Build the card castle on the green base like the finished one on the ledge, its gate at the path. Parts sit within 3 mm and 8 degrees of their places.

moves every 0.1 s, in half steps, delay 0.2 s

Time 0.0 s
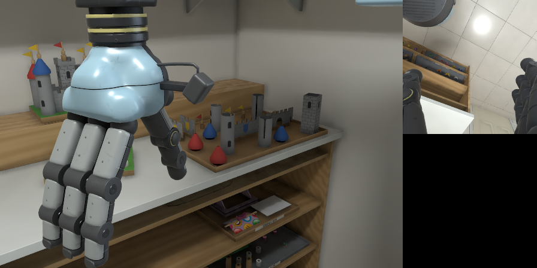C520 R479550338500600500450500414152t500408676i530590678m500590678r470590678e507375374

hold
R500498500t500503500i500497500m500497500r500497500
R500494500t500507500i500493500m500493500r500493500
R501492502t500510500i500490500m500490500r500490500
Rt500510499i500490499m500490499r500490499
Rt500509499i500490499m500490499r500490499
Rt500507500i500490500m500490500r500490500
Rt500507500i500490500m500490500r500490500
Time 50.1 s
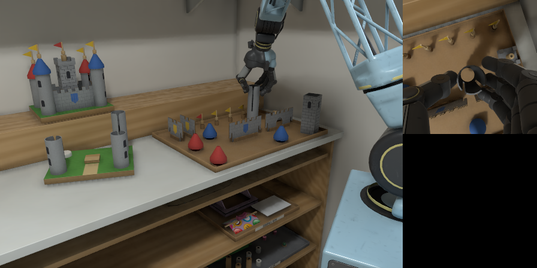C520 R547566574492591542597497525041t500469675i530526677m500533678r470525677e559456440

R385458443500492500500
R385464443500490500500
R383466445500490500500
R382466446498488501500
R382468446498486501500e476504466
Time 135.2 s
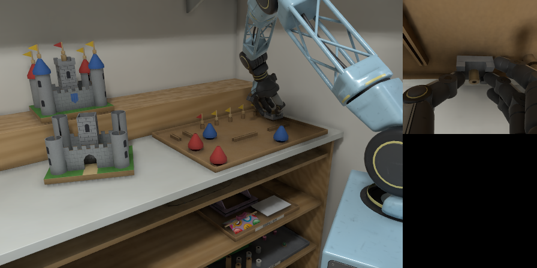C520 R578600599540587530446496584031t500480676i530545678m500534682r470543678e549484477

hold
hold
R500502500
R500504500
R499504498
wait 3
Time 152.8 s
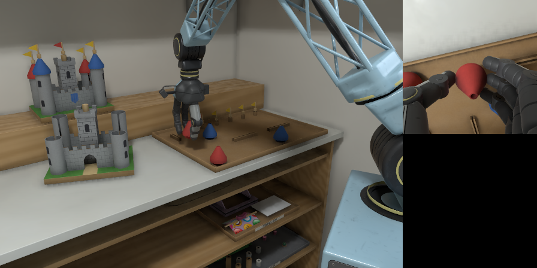C520 R488591518499600503466496594048t500465675i530529677m500537679r470529677e533465426

R406434450
R404438451
R402438452498500501500e475514474
R401438454t500506499m500491498
R400440457t500505499
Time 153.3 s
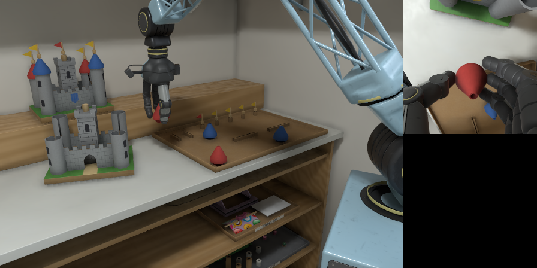C520 R462571505499600503466497594048t500466676i530528677m500537679r470528677e530465416

R400440459i500501500m500492498r500501500
R397444460t500504499
R394450459m500492499
R391462455t500505499m500490498
R388470452t500506499i500499500r500499500
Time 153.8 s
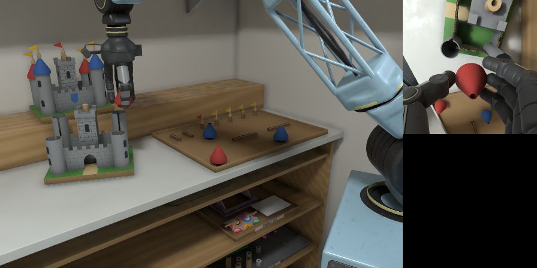C520 R438557495499600503466497594048t500465676i530528677m500537678r470529677e523470414

R387482450t500507499
R389498448m500490498e434572509
R392520447
R399542447t500506499m500491499
R419558457t500505499i500501500m500492499r500501500
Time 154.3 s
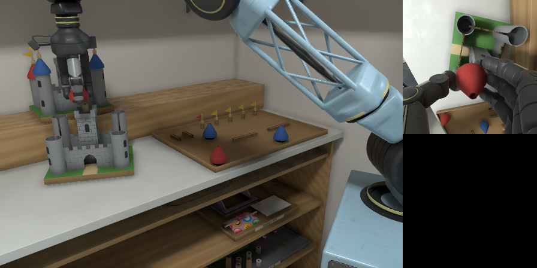C520 R410551482499600503466497594048t500465676i530528677m500537678r470528677e508485415

R445570472t500504499
R470570485t500503499
R488560495i500501500m500493498r500501500
R498540501m500491498
Rt500506499i500499500m500491498r500499500
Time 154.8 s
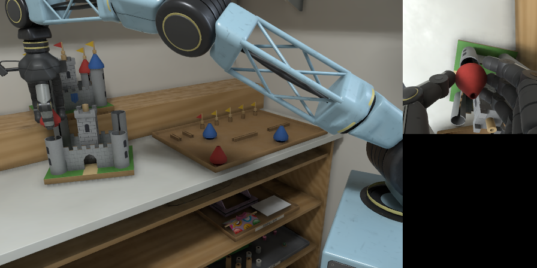C520 R394568473499600503466497594049t500465676i530528677m500537679r470529677e496502416

Rt500508498m500491498
hold
Rm500490498
R500506500
R502516499t500506499m500490498
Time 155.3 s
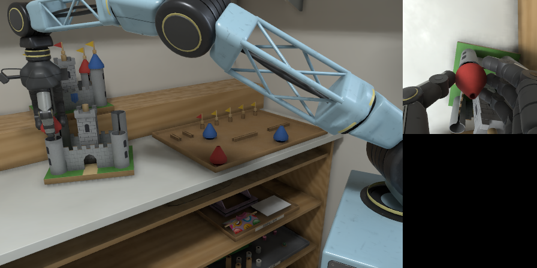C520 R394571473499600503466497594048t500465676i530528677m500536678r470528677e496501416

R502522499502500499500
R502522499m500491499
R501518497
R499518498
R499514498m500491498
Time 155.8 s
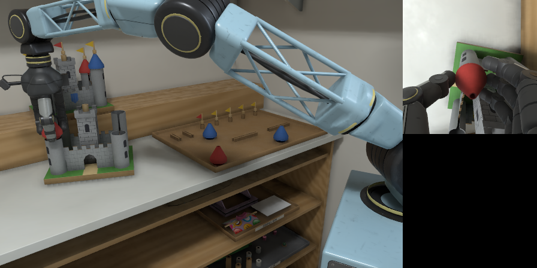C520 R394575473499600503466496594048t500465676i530528677m500537679r470528677e496501414

Rt500505499i500501500m500492498r500501500
hold
Rt500504499
Rt500505499m500490498
Rt500503499m500495499
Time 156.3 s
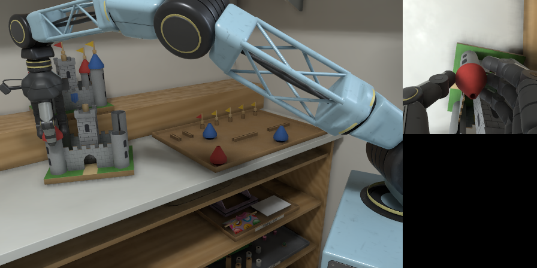C520 R394577472499600504466496594048t500465676i530528677m500537679r470529677e496502414

R501500502500502500500t500501500m500500501
Rt500499500m500501500
Ri500501500m500501500r500501500
Rt500499500i500502500r500502500
Rt500498500i500502500m500501500r500502500
R500490500t500494500i500506500m500505500r500506500
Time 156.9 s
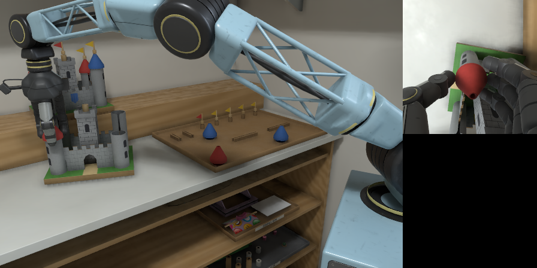C520 R394577473499600504467496594051t500464676i530529677m500539679r470529677e496502414

R500470500t500491500i500511500m500508499r500511500
R500448500t500491500i500513500m500508499r500512500
R500434500i500510501m500504500
R508430506500498500500m500501500r500505501e506490506
R521430514m500498500
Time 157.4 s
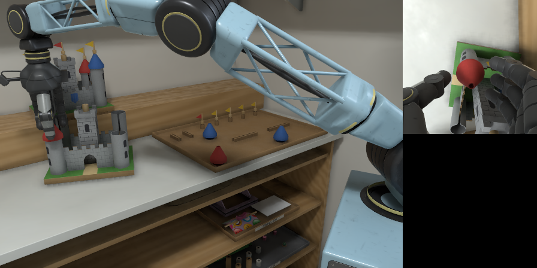C520 R394568473499600504467496594068t500455676i530542678m500547678r470542677e497500415

R544436532i500501500
R570448553
R587462568
R597476574
R602490576
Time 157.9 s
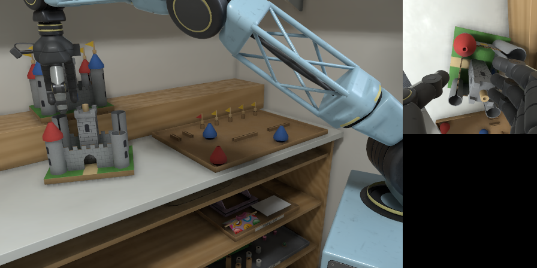C520 R405554481499600504466496594068t500454676i530545678m500545678r470544678e502493416

R602502576
R602508574e541460510
R602514574e537466511
R602518574e537468517
R604522574499500498500e536472522
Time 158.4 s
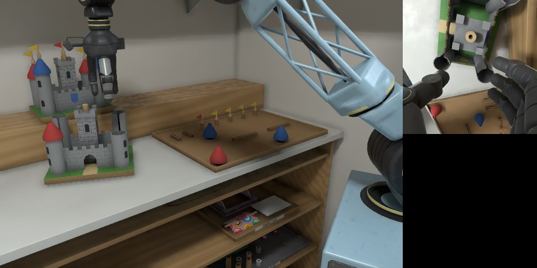C520 R433554502498600503466496594068t500454676i530545678m500545678r470544678e518476419

R603522572e535476522
R604524569e533478523
R606522567
R609522564
R610524559
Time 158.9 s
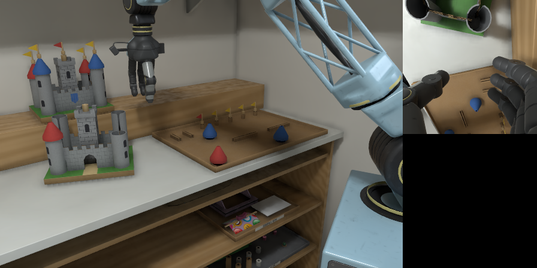C520 R458560519499600503466497594068t500453676i530545678m500545678r470544678e525471424

R609528557
R606534560
R603540564e515500535
R600548562e510506539
R595554560e508510544
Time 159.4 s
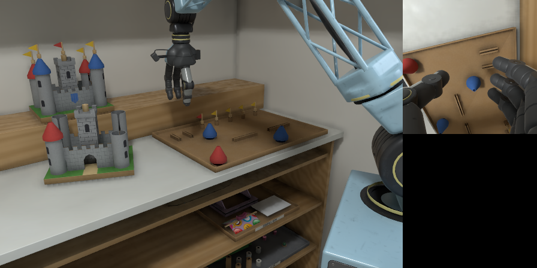C520 R486567534499600503466497594068t500453676i530545678m500545678r470544678e534466431

R581564549
R558570536500502500500
R530570520
R511558509
R503540501
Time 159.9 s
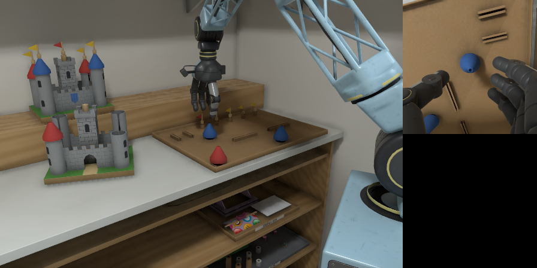C520 R506585547499600502466498594068t500453676i530545678m500545678r470544678e536470444

R499516498
hold
R500500500
hold
R500500500
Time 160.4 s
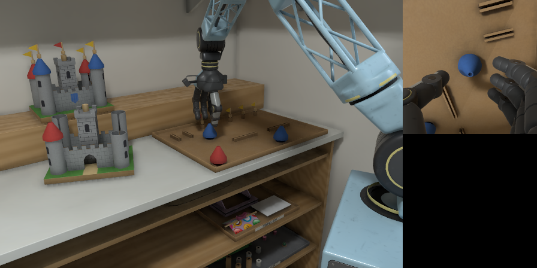C520 R507590548499600502466497594068t500453676i530545678m500545678r470544678e534471445

R500500500
R500510500
R501524502499498498500
R501536502
R500542500
R500542500
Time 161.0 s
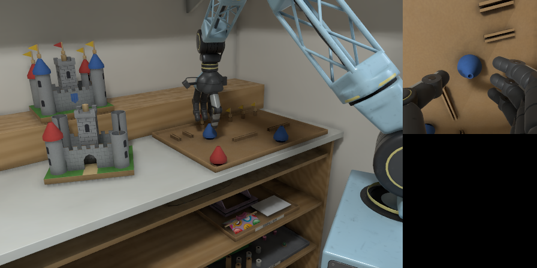C520 R507594548500600502466498594068t500453676i530545678m500545678r470544678e533473446

R500540500
R500536500
R500526500
R500512500e492506501
R500504500e495504497
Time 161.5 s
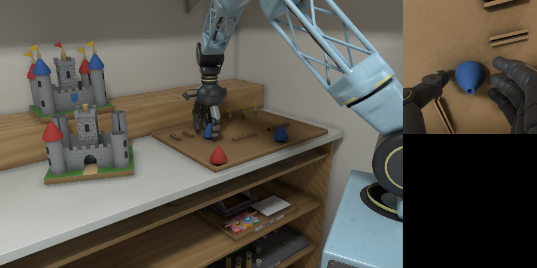C520 R507603548500600502465498594068t500453676i530545678m500545678r470544678e531476449

Re497502499
hold
Rt500502500i500498500m500498500r500498500
Rt500505500i500495500m500495500r500494500
Rt500509500i500491500m500491500r500491500
Rt500511500i500489500m500489500r500489500
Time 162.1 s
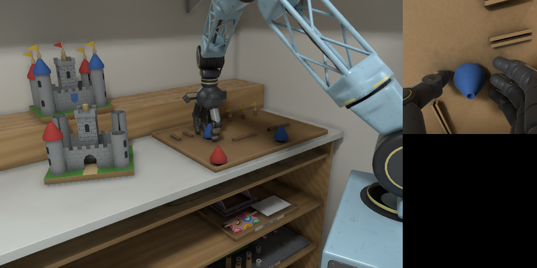C520 R507605548500600502466498594068t500454676i530544678m500545678r470544678e530477449

Rt500505500i500495500m500495500r500494500
Rt500505500i500495500m500495500r500495500
Rt500502499i500500499m500498499r500499499
Rt500505499i500498499m500496499r500498499
R500498500t500507498i500498499m500495499r500498499
R499484498
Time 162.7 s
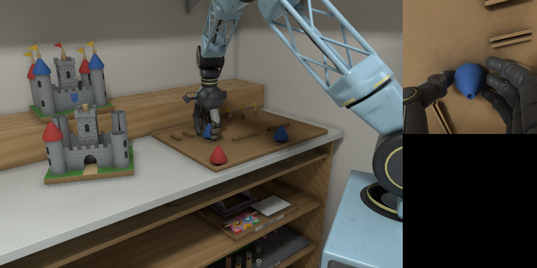C520 R507605548500600502466498594051t500462676i530533678m500536679r470532678e530477449

R497466497t500507499i500497500m500493499r500497500
R483446493
R467434488m500492499
R444424476t500507499i500498500m500491499
R429418468m500490498r500499500
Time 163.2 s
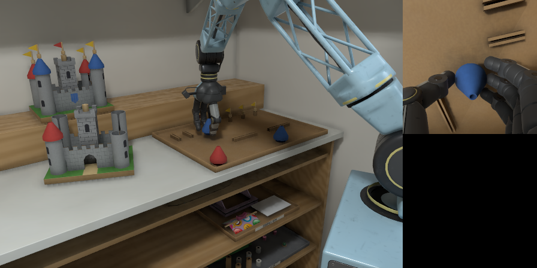C520 R504597547499600502466498594049t500465676i530530677m500537679r470529678e532473445

R415416464
R412422461e486496463
R409424460e482500464
R409424458
R409426458
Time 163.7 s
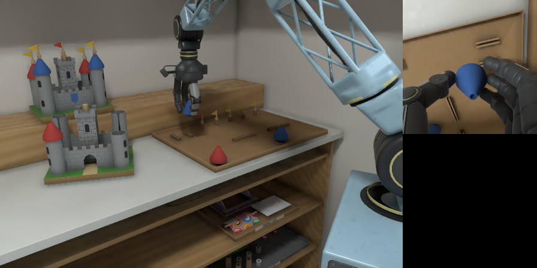C520 R487578540500600503466497594049t500465676i530529677m500537679r470528678e531471437

R406432455
R402436452499500503500
R400442450
R399450448
R397462447500500500500
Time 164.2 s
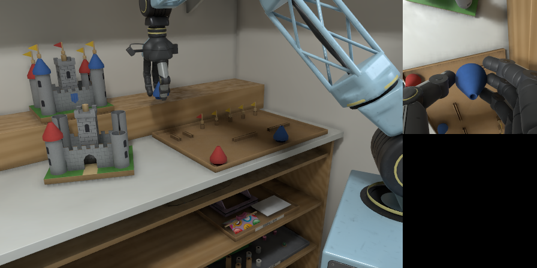C520 R460558527499600502466497594049t500465676i530529677m500537679r470528678e525473430

R401482448e456536489
R411506453e455538489
R435532467
R459548477
R482554491
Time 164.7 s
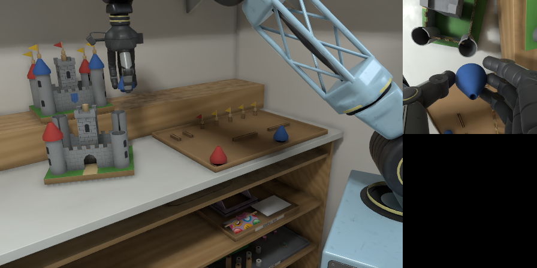C520 R435553514500600503466497594049t500465676i530529677m500537679r470528678e514481428

R495548497
R500528500
hold
R502498499
hold
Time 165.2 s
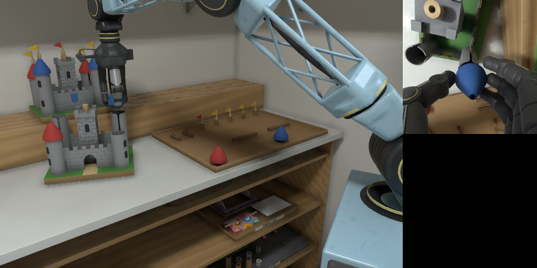C520 R431563512499600502466498594049t500465676i530529677m500537679r470528678e512484427

R500502500
R502508499502500499500
R502516499
R503518497504500501500
R503518497
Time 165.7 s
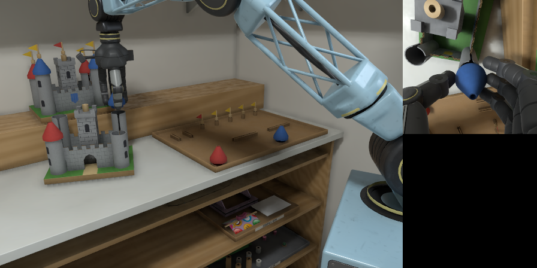C520 R432564512499600503466497594049t500465676i530529677m500537679r470528678e512483426

R501514497
R500514500
R500516500
R499512498
R500508500
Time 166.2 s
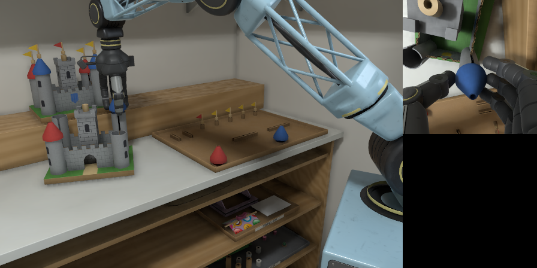C520 R432568511499600505466495594049t500465676i530529677m500537679r470528678e512483425

hold
R500500500
hold
Rt500505499m500492499r500499500
Rt500502500m500497500
R500500500500502500500t500499500m500501500r500501500
Ri500501500
